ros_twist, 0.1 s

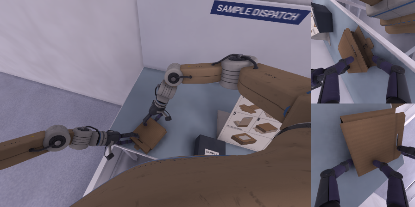R 346 -81 39, -10 36 -93, -26 89 37, 49, tips 0 -33 146, 0 32 146. L 285 31 35, -5 -73 -68, 4 68 -73, 45, tips 0 31 145, 0 -31 147. Base. Head -18 57. Camera 82 -22 643, 52 -17 -84, -31 -95 0

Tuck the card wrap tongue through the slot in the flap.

right_twist: {linear: {x: 0.000, y: 0.000, z: 0.000}, angular: {x: 0.00, y: 0.00, z: 0.00}}
right_gripper: {position: 0.048}
right_thumb: {thumb_x: 0.000, thumb_y: 0.000, thumb_z: 0.000}
right_index: {index_x: 0.000, index_y: 0.000, index_z: 0.000}
left_twist: {linear: {x: 0.008, y: -0.008, z: -0.003}, angular: {x: 0.00, y: 0.00, z: 0.00}}
left_gripper: {position: 0.047}
left_thumb: {thumb_x: 0.000, thumb_y: 0.000, thumb_z: 0.000}
left_index: {index_x: 0.000, index_y: 0.000, index_z: 0.000}
cmd_vel: {linear: {x: 0.000, y: 0.000}, angular: {z: 0.00}}
head: {pan: 0.00, tilt: 0.00}
